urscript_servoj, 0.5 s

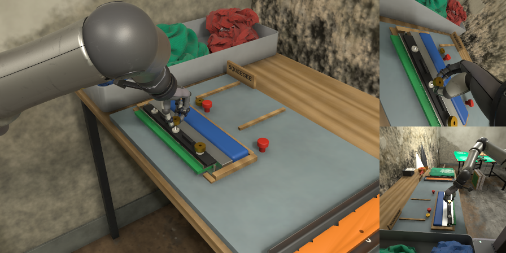R joints 127 44 38 124 -124 -36 74, 472 -87 75, 0 0 -100, 93 37 0, 19, tips 11 23 104, 20 55 105, 5 55 105, -9 37 46. Torso joints 748. Base. Camera 85 -756 582, 44 69 -57, 83 -55 -3
servoj([2.2109, 0.7760, 0.6552, 2.1570, -2.1631, -0.6249, 1.2929])
rq_move(195)
set_thumb([0.011, 0.023, 0.104])
set_index([0.020, 0.055, 0.105])
set_middle([0.005, 0.055, 0.105])
set_ring([-0.009, 0.037, 0.046])
set_torso([0.748])
set_base([0.000, 0.000, 0.0000])

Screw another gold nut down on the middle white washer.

servoj([2.1837, 0.7768, 0.6599, 2.1563, -2.2007, -0.6295, 1.3181])
rq_move(242)
set_thumb([0.012, 0.036, 0.101])
set_index([0.019, 0.050, 0.104])
set_middle([0.005, 0.049, 0.103])
set_base([0.000, 0.000, -0.0001])
